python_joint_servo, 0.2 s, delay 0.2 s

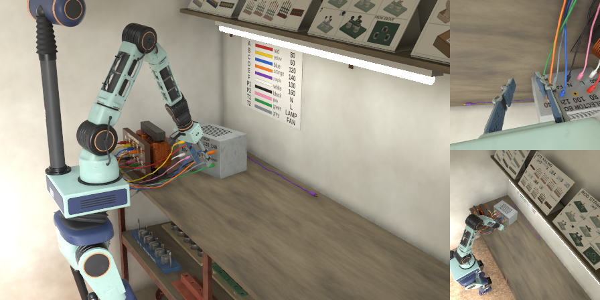R joints -11 26 15 125 -76 7 74, 508 204 127, 44 17 -88, -38 93 -1, 53. Torso joints 423. Base. Camera -510 -1988 966, 43 84 -31, 89 -46 -1
arm.servo_j([-0.185, 0.448, 0.260, 2.181, -1.326, 0.125, 1.298])
arm.gripper.move(0.053)
torso.move(0.423)
base.move(0.000, 0.000, 0.000)

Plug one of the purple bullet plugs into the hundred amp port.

arm.servo_j([0.141, 0.669, 0.413, 1.932, -1.236, 0.068, 0.847])
